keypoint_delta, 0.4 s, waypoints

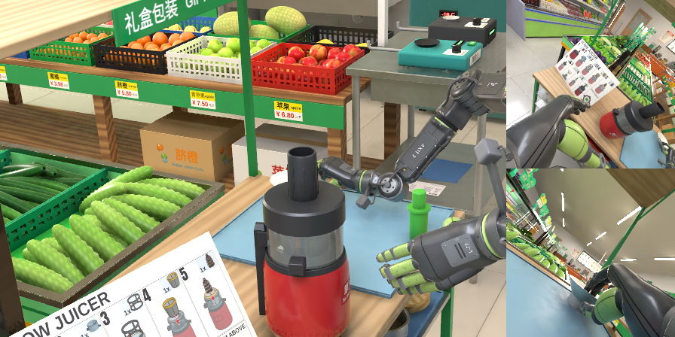R 90 858 1851, -69 59 42, -51 -81 30, 12, tips 15 30 124, 24 60 126, 6 55 126, -10 41 66, -22 39 59. L 202 558 993, -8 45 89, 91 -32 24, 96, tips 15 12 123, 21 -106 124, 4 -106 125, -13 -107 122, -28 -104 102. Base. Camera 905, -2 40 92, 100 6 0

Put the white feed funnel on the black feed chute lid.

R500500500494491504506510497t499508500i500491499m500496500r500500500l500500500 L500500500500500500500500500t500500500i500500500m500500500 B500500500
